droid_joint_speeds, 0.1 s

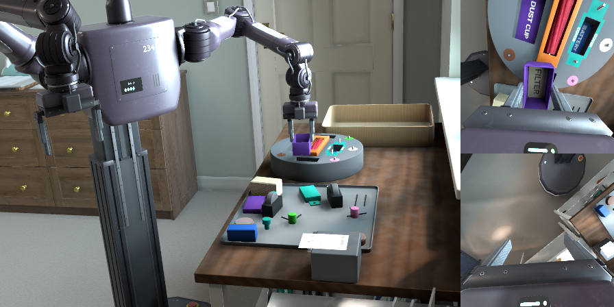R joints -10 134 22 118 -72 41 138, 399 -314 400, 0 0 -100, 0 100 0, 110. L joints 81 122 -101 117 -71 -4 37, 201 527 149, 0 0 -100, 73 69 0, 55. Torso joints 758. Base. Camera 1628 -737 778, -78 53 -33, 58 81 -9

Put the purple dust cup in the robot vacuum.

[0.03, 0.04, 0.02, -0.04, -0.04, 0.07, -0.04, 0.00, -0.04, 0.54, -0.01, -0.27, 0.04, 0.23, -1.04, 0.59, -0.026, 0.000, 0.000, 0.00]
